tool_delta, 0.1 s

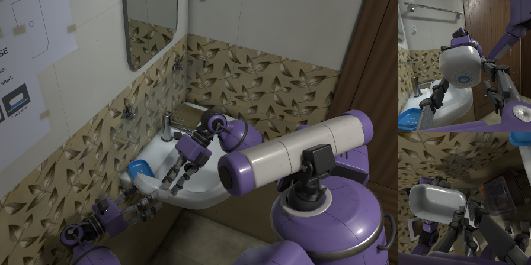R -53 938 849, -54 69 -48, 59 72 36, 3. L -117 928 801, 78 -14 61, 60 -10 -79, 76. Camera 1960, 3 64 76, 100 -5 0

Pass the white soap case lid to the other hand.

R500500500500500500514 L500500500500500500479
